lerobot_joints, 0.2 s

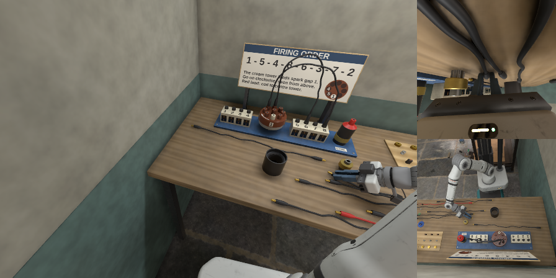R joints 46 38 104 53 68 35, 519 -235 16, 40 66 -64, -88 46 -7, 13. Torso joints 362. Base. Camera 4 167 599, 72 15 -68, 21 -98 0
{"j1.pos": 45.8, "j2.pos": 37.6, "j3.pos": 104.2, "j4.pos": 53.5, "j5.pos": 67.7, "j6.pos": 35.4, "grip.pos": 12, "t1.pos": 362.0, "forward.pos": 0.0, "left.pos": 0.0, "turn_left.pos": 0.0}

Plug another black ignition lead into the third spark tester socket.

{"j1.pos": 45.7, "j2.pos": 37.7, "j3.pos": 104.1, "j4.pos": 53.6, "j5.pos": 67.3, "j6.pos": 35.2, "grip.pos": 0, "t1.pos": 361.8, "forward.pos": -0.1, "left.pos": 0.0, "turn_left.pos": 0.0}
